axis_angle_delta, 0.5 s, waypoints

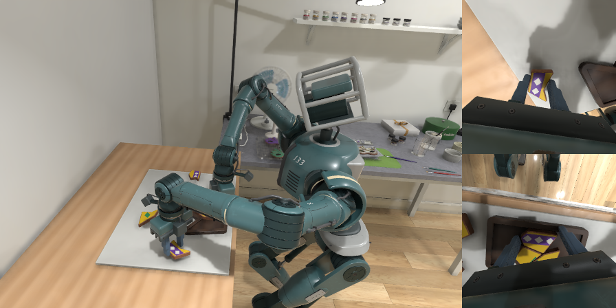R 365 79 37, 0 0 -100, -30 96 0, 77. L 505 271 48, 0 0 -100, -68 -73 0, 36. Base. Camera 383 867 695, -4 -87 -49, -100 2 6

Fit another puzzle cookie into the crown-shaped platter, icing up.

right position: 0.9 -1.9 1.9; rotation: -0.01 -0.01 1.00 5.9; gripper: 7.0
left position: -3.9 -4.0 1.8; rotation: -0.01 0.01 1.00 39.7; gripper: 3.2
base: 0.0 0.0 0.0
